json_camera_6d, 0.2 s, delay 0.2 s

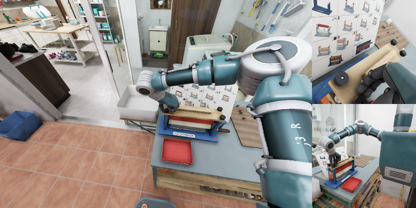R 61 30 572, -1 69 73, 97 -16 17, 29, tips 15 24 125, 24 69 126, 7 69 126, -10 40 66, -21 39 59. Base. Camera 633, 0 -69 -72
{"arm": {"position": [0.061, 0.030, 0.572], "rotation": [-0.233, -0.708, 0.666, 0.972, -0.161, 0.168], "gripper": 0.029, "thumb": [0.015, 0.024, 0.125], "index": [0.024, 0.069, 0.126], "middle": [0.007, 0.069, 0.126], "ring": [-0.010, 0.040, 0.066], "little": [-0.021, 0.039, 0.059]}, "base": [0.000, 0.000, 0.000]}

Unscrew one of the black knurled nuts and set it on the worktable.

{"arm": {"position": [0.060, 0.032, 0.570], "rotation": [-0.036, -0.724, 0.689, 0.999, -0.021, 0.029], "gripper": 0.030, "thumb": [0.015, 0.024, 0.125], "index": [0.024, 0.069, 0.126], "middle": [0.007, 0.069, 0.125], "ring": [-0.010, 0.040, 0.066], "little": [-0.021, 0.039, 0.059]}, "base": [0.000, 0.000, 0.000]}
